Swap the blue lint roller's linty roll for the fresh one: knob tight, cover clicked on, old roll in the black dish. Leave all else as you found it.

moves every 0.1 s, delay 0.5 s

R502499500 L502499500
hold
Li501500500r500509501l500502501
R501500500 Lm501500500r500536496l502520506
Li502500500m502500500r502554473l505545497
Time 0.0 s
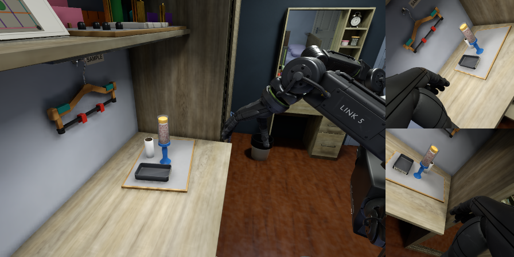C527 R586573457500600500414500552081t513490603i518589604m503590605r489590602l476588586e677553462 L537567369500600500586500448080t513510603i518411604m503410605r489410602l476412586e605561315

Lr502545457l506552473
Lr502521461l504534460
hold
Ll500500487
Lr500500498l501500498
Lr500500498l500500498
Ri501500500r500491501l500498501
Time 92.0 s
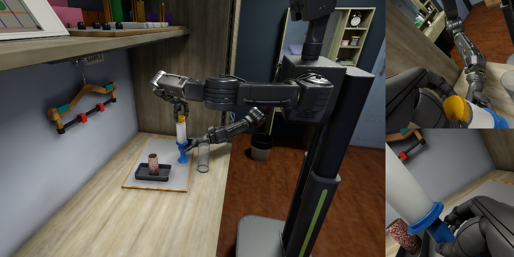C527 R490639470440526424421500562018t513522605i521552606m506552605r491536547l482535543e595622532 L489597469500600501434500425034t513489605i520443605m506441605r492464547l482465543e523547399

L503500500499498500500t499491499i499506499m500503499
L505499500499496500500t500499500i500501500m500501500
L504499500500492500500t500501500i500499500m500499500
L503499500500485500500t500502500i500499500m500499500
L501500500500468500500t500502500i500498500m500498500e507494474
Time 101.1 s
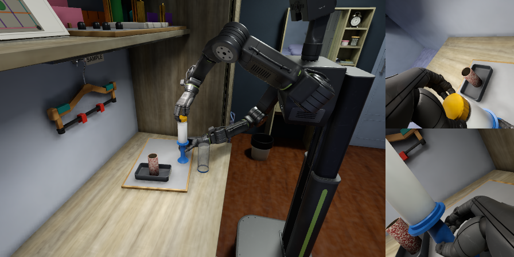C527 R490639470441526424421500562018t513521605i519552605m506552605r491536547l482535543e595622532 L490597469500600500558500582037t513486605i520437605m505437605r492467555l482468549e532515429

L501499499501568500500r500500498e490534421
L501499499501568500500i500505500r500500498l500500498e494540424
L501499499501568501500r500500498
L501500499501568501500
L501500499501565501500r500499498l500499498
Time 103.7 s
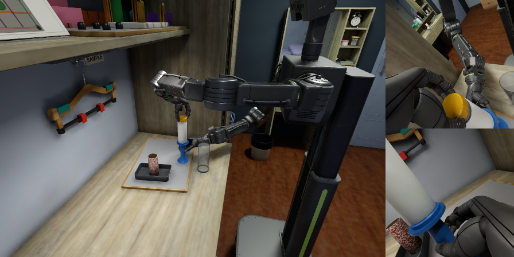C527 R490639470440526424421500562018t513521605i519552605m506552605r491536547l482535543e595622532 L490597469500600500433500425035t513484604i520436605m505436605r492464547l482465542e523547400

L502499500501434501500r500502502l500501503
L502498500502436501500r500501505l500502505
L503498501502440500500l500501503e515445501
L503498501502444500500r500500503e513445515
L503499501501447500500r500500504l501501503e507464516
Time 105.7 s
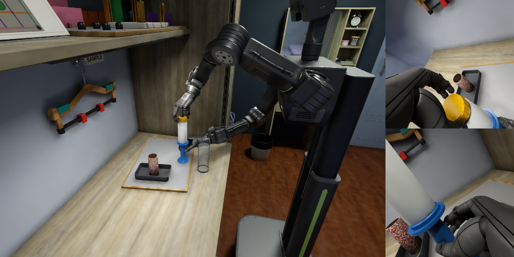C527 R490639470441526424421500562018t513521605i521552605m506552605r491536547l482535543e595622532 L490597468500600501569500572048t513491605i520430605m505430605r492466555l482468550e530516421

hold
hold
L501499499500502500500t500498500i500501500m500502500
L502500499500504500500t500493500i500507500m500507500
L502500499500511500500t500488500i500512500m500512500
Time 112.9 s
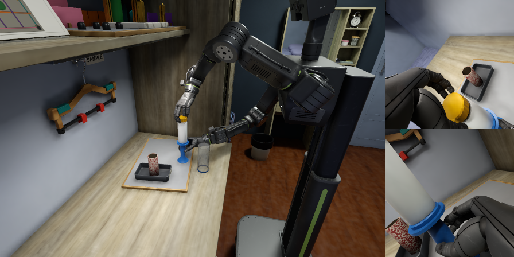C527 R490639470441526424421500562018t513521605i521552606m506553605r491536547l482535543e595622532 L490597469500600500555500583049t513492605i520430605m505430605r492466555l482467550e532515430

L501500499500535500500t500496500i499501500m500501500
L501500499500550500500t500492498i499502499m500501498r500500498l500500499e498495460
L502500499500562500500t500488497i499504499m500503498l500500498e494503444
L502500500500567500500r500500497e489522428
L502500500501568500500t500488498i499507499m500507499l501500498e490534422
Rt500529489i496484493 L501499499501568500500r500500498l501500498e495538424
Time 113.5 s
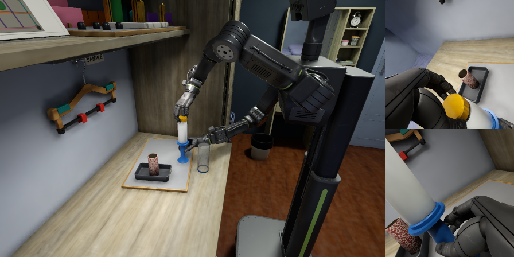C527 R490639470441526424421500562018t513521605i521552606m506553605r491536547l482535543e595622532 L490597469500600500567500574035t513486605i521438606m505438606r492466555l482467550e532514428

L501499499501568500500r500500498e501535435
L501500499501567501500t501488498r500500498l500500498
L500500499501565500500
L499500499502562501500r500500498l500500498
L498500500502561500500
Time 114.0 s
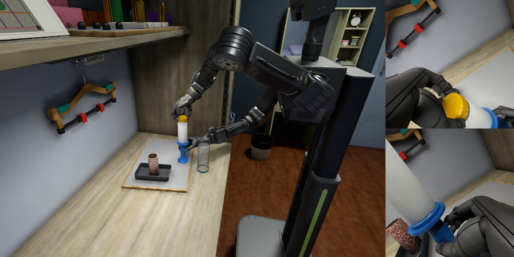C527 R490639470441526424421500562018t513521605i521552606m506553605r491536547l482535543e595622532 L490597469501600499600499496034t513484604i520437605m505437605r492466552l483467547e530517405

L498500500502560500500
L500500500501562500500r500499498l500499499
L501500500502565499500
L502500501502568498500
L502500501501569498500e482520550
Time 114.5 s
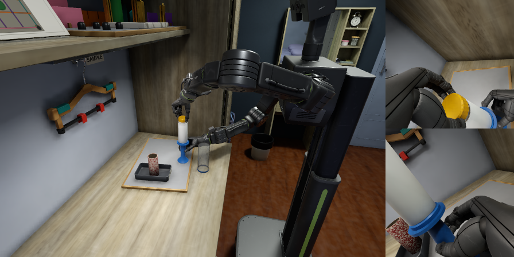C527 R490639470441526424421500562018t513521605i520552605m506552605r491536547l482535543e595622532 L491597469500600498556498417034t513485604i520438605m505438605r492467550l482467545e531528385

L502500502501557498500t500488498r499499499l500499499e486505550
L502499502501536499500
L502499501501517499500
hold
hold
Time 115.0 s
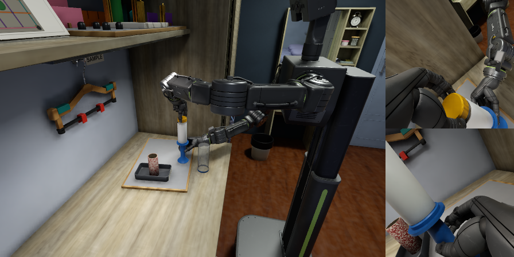C527 R490639470440526424421500562018t513521605i520552605m506552605r491536547l482535543e595622532 L490597468499600499469499405034t513485604i520438605m505438605r492466548l482466543e526545388

hold
L501499501499499500500t499491499i500505500m500504499r500499500
L501499501499497500500t500497500i500502500m500501500
L501499500500492500500t500501500i500499500m500499500r500501500
L501500500500484500500t500501500m500499500r500501500
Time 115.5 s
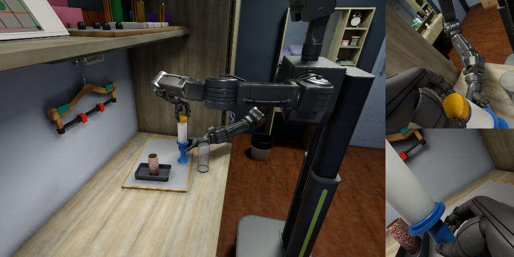C527 R490639470441526424421500562018t513521605i520552605m506552605r491536547l482535543e595622532 L490597469500600501433500426034t513485604i520438605m505438605r491465547l482465543e523546400

L501500499500467500500t500502500i500498500m500498500
L501500500500451500500t501502500i500497500m500498500e512486463
L502499500500439501500t501505500i500494500m500494500r500500501l500501501
L502498500501434501500t500504500r500500503l501502502
L502498501502437500500r500499504l500501503e516455483
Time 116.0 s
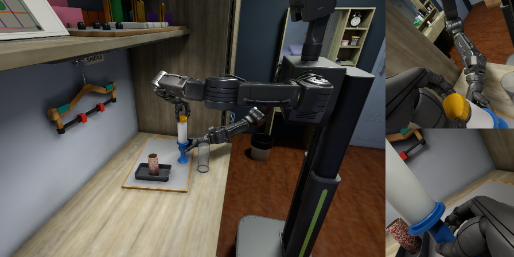C527 R490639470441526424421500562018t513521605i520552605m506552605r491536547l482535543e595622532 L490597469500600500437500422037t513486605i520436606m505437606r492465547l482465543e523546399

L502498502503442500500r500501505l500501503
L503498501502446500500r500501503l500501505e513444516
L503499501501449500500r500500502e508462517
L503498501501450500500r500500502e500490511
L501498501501446501500e492513507
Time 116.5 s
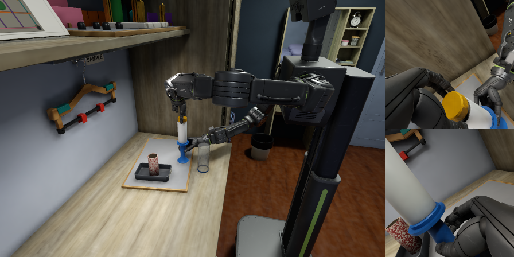C527 R490639470441526424421500562018t513521605i520552605m506553605r491536547l482535543e595622532 L490598468500600498506498400047t513491605i520431606m505431606r492466549l482466544e528539386

L499498501501440501500r500500502l500500501
L498498501501434502500
L499498501500431502500e490492551
L501499502499431501500e497477567
L501499501499431501500e506467578
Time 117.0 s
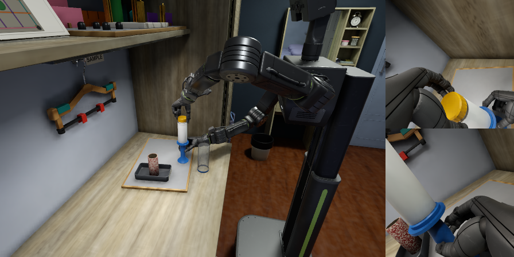C527 R490639470441526424421500562018t513521605i520552605m506552605r491536547l482535543e595622532 L491598469501600499573498432049t513491605i520430606m505430606r492466554l482468549e532522389

L501498500499430501500e509475577
L500497500499430501500e512484574
L501497501499444501500e511492558
L502498501499466501500
L502498501500485500500
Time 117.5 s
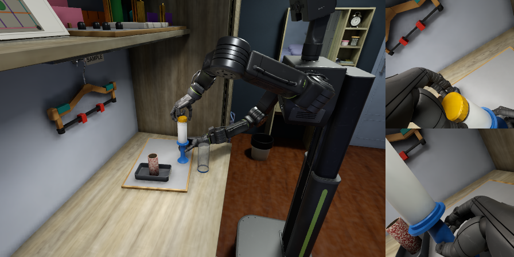C527 R490639470441526424421500562018t513521605i520552605m506552605r491536547l482535543e595622532 L490598469501600501598499518049t513491605i520430606m505430606r492466555l482468550e528523402

L501499500500495500500
hold
hold
L501500500500502500500t500497500i500503500m500504500
L501500499500504500500t500491500i500509500m500509500
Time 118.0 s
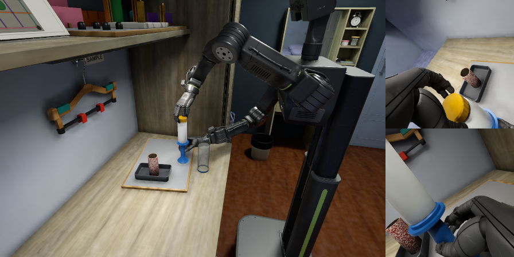C527 R490639470441526424421500562018t513521605i520552605m506552605r491536547l482535543e595622532 L490597469500600500557500582049t513491605i520430606m505430606r492466555l482468550e532515428

L501500499500510500500t500488500i500512500m500512500
L501500499500519500500t500497500i500501500m500502500
L501500499500534500500t500490498i499503499m500504498r500500499l501499499
L501500499500549499500t501481495i499507498m500507497r500500498l501500498e498495462
Rt499529489i498485494m499487494 L501500499500559499500t501477494i499510498m500510497e495503446
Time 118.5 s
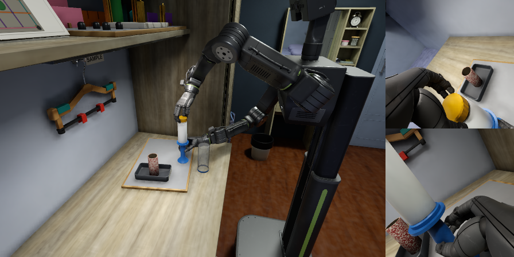C527 R490639470441526424421500562018t513521605i520552605m506552605r491536547l482535543e595622532 L490597469500600500556500583046t513490605i520431606m505432606r492466555l482468550e532515430

L502499500500563500500t501479495r500500498l501500498e489521430
L501499500501564500500t501478495i499512498m500512497r500500498l501500498e489533424
L501499499501564501500r500500498
L500499499501565501500t501478494r500500498l500500498e501532435
L501499499501565501500
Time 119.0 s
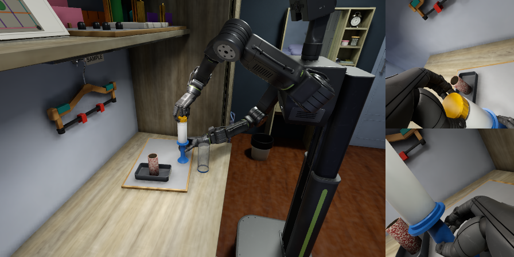C527 R490639470441526424421500562018t513521605i520552605m506552605r491536547l482535543e595622532 L490597469500600500585500552034t513484604i520437605m505437605r492466554l482467549e532513423

L501499500501563500500r500500498l500500498
L500499500501561500500e503523472
L499499500501560500500t502477494r500500498l500499498e498535479
L499500500502560500500
L499500500502561500500
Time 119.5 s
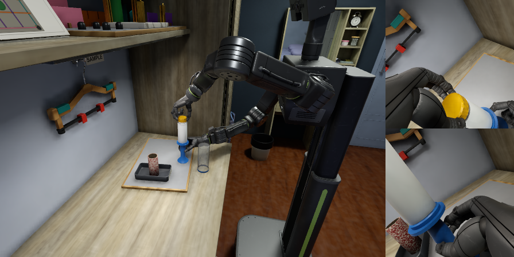C527 R490639470441526424421500562018t513521605i521552605m506552605r491536547l482535543e595622532 L490597469501600499593499464033t513484605i520438605m505438605r492466551l483467546e529522395

L500499500502563499500r500499499l500499499
L501499501502565499500e484534529
L502500501501565498500e483523542
L502499502501557499500
L502499502501545499500r499499499l500499500e490505539
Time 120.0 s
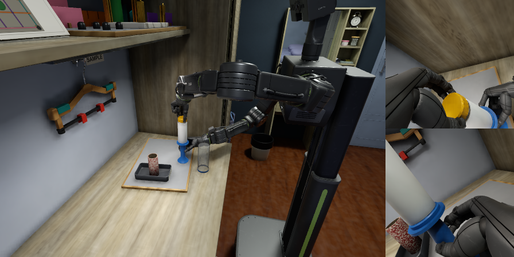C527 R490639470441526424421500562018t513521605i521552605m506552605r491536547l482535543e595622532 L490598469500600498532498405033t513484605i520438605m505438605r492466548l482466544e530534383

L502499501501529499500
L502499500500515499500
Lt498477494m500510497r500499500
hold
hold
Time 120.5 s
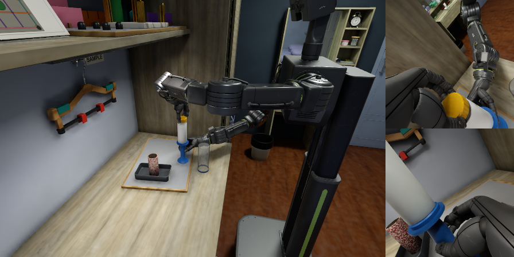C527 R490639470441526424421500562018t513521605i521552605m506552605r491536547l482535543e595622532 L490598469499600500448499414033t514484605i520438605m505438605r492465548l482465543e524547393

hold
hold
hold
L501499501
hold
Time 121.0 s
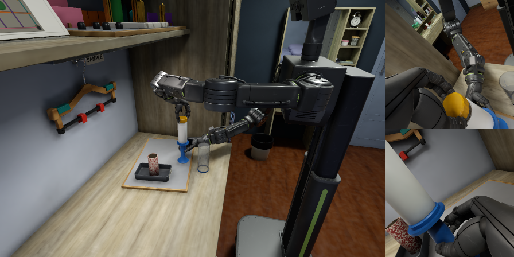C527 R490639470440526424421500562018t513521605i521551605m506552605r491536547l482535543e595622532 L490597469500600500433500425033t515484605i520437605m505439605r491464547l482465543e523547400

hold
Lt497477494
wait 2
L502499500500509500500e499487513
L503499501500516500500e499469527
L503499501500522500500e502451545
L500498500500518501500e505455543
hold
Rt500530488i497486495m498489495
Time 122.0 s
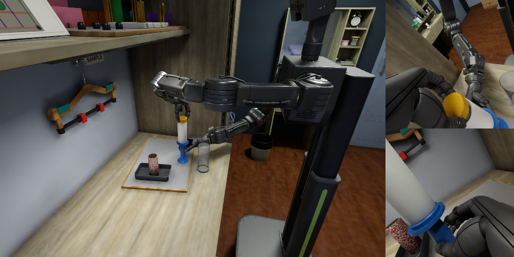C527 R490639470440526424421500562018t513521605i521551605m506552605r491536547l482535543e595622532 L490597469500600500433500425033t514484605i520438605m505438605r491464547l482465543e523547400

hold
hold
Lt496477494
hold
Lt497479494i499510498m500509497
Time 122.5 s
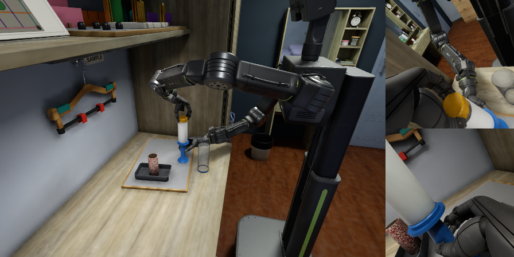C527 R490639470440526424422500562018t514521605i521551605m506552604r491536547l482535543e595623532 L490597469500600500419500442033t514484605i520438606m505438605r491464547l482465543e523533412

L501499499500500500500t498491498i500505499m500504499
L501499498500498500500t501500500i500499500m500499500
Rt499530488m500490496 L501499498500494500500t500501500i500499500e499503493
L502499499500489500500t500502500i500499500m500498500e499504486
L501499499500477500500t499502500i500498500m500498500e500506472
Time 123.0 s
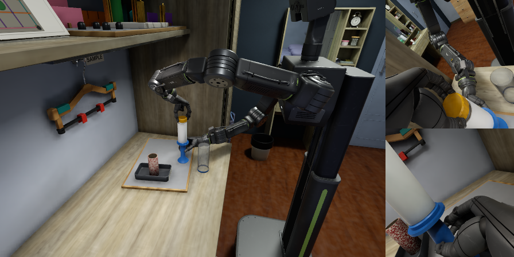C527 R490639470440526424422500562018t514521605i521551605m505551604r491536547l482535543e595623532 L490597469500600500418500442033t514484605i520438605m505438605r491464547l482465543e524532413

L502499499500464500500t499504500i500496500m500496500e503507458
L501499499500465500500t499506500i500494500m500493500r500502502l500502502
Li500496500r500501503l500501502
Lt499502500m500497500r500502506l500501503
L502499502l500501502
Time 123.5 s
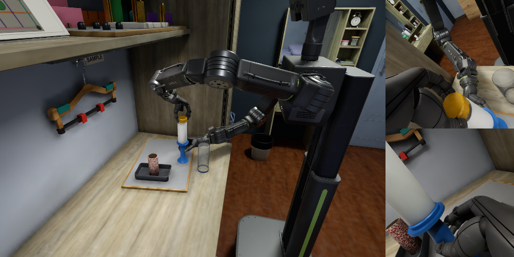C527 R490639470440526424421500562018t513521605i521552606m505552605r491536547l482535543e595622532 L490597469500600500423500436038t514486605i520435606m505436606r491464547l482465543e524532411

Ri496484494m499488495 Lm500501500r500500502l501502503
Lr500500502l501501503
Lt500496500i500503500m500504500r500500503l501500503e499504500
L501499501500501500500t500491500i500509500m500509500
L501500502500505500500t500489500i500511500m500512500e497511503
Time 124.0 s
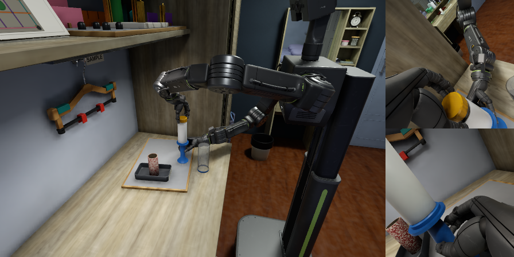C527 R490639470440526424421500562018t513522605i521552606m505553605r491536547l482535543e595622532 L490597468500600500450500414049t513492605i520430606m505429606r492466552l481466546e525533399

L500500501500512500500t500497499i500502499m500502499e495514509
L500500501500519500500t500491498i499502499m500504498r500500498l500500499
L501500500500526500500t500482496i499506499m500507497l500500498
L501500501500527500500t500479495i499510498m500510497r500500497e495505529
L502499501500520500500t499481495l501500498
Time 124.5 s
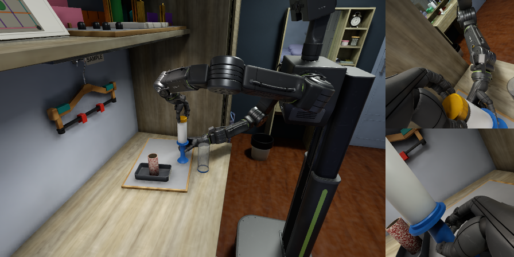C527 R490639470440526424421500562018t513522605i519552606m505553605r491536547l482535543e595622532 L490597468500600500449500414038t513486605i520435606m505435606r492466556l482467549e525534398

Lt497479495i499513498m500512497r500500498l501500498
Lt495479494r500500498
L501499499t494479494m501511497r500500498l500500498
Rt499529489
Lt495481495i500511498m501509497r500500498
